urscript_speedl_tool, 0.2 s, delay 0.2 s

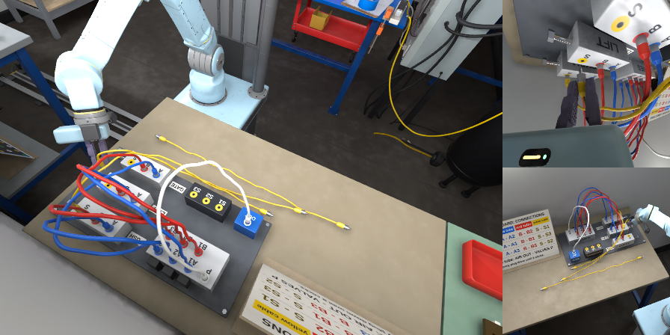R -313 544 372, 12 83 -55, 96 4 26, 12. Camera 665, 8 82 56, 100 -9 0

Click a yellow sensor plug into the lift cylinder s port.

speedl(in_tool([-0.001, 0.000, 0.025, 0.00, -0.01, 0.02]), a=5)
rq_move(229)
